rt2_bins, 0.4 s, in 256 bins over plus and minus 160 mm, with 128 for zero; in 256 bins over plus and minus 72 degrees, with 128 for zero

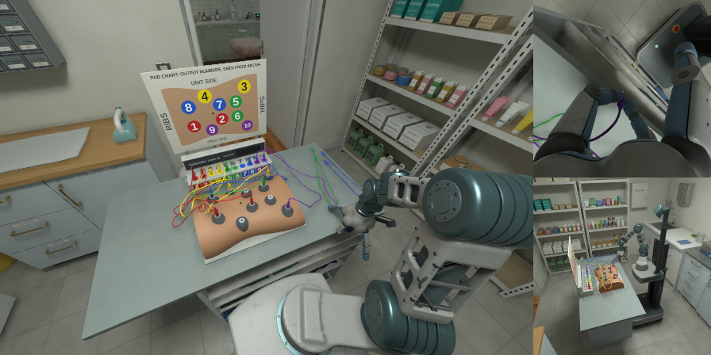R 250 -298 891, 10 0 -100, 0 100 0, 5, tips 0 -11 156, 109 0 150, 0 13 157, -109 0 150. Base. Camera 16 132 1567, 65 -27 -71, -38 -93 0

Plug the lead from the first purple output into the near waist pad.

0 145 143 195 128 137 117 255 128 129 127 123 128 131 128 126 127 132 128 130 128 128 128
